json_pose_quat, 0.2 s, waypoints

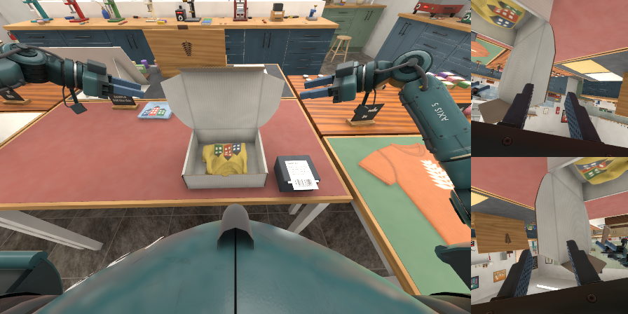R 572 -215 279, 46 78 -43, -89 44 -15, 46. L 582 302 273, 45 -74 -50, 86 51 1, 43. Base. Head 0 49. Camera 107 0 502, 66 0 -75, 0 -100 0
{"right": {"position": [0.572, -0.215, 0.279], "rotation": [0.482, -0.480, 0.698, 0.224], "gripper": 0.046}, "left": {"position": [0.582, 0.302, 0.273], "rotation": [0.438, 0.429, 0.752, -0.244], "gripper": 0.043}, "base": [0.000, 0.000, 0.000], "head": [0.000, 0.851]}

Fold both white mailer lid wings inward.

{"right": {"position": [0.585, -0.221, 0.275], "rotation": [0.451, -0.454, 0.728, 0.246], "gripper": 0.044}}
